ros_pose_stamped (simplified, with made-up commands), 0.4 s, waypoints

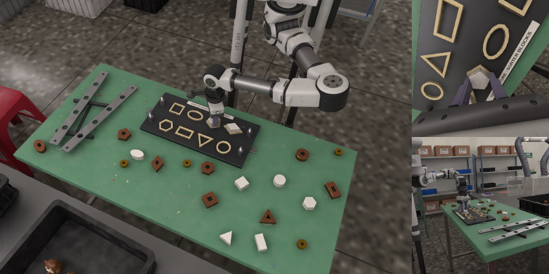R 489 -196 37, 0 0 -100, -93 -36 0, 39. Base. Camera 1272 -89 1023, -57 -10 -81, -18 98 0
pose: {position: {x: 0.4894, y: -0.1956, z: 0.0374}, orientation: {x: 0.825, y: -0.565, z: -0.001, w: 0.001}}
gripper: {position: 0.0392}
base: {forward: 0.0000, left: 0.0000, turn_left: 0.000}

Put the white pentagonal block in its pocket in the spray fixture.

pose: {position: {x: 0.4894, y: -0.1956, z: 0.0373}, orientation: {x: 0.827, y: -0.563, z: 0.000, w: 0.000}}
gripper: {position: 0.0502}
base: {forward: -0.0002, left: 0.0001, turn_left: 0.000}
